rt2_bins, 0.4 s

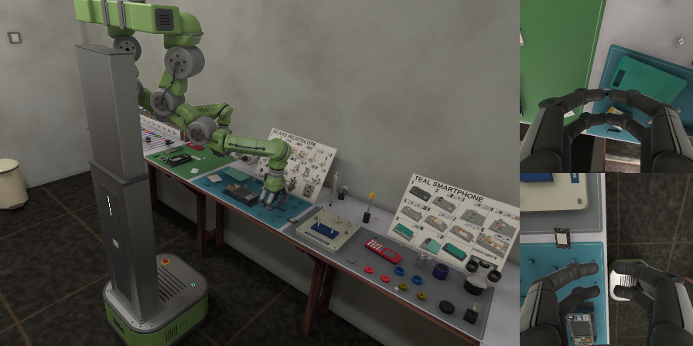R 247 -528 99, 0 1 -100, -100 -1 0, 18, tips 18 -17 130, 18 17 130, -18 17 130, -18 -17 131. L 454 -4 86, -10 -2 -100, 26 -97 0, 3, tips 19 10 131, 18 -9 131, -18 -6 129, -18 6 130. Base. Camera -669 -1175 807, 70 56 -45, 65 -76 7

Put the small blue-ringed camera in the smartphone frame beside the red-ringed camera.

0 128 128 128 128 128 128 219 128 128 128 128 128 128 128 128 128 128 128 128 128 128 128 128 128 128 255 128 128 128 128 128 128 128 128 128 128 128 128 78 56 128
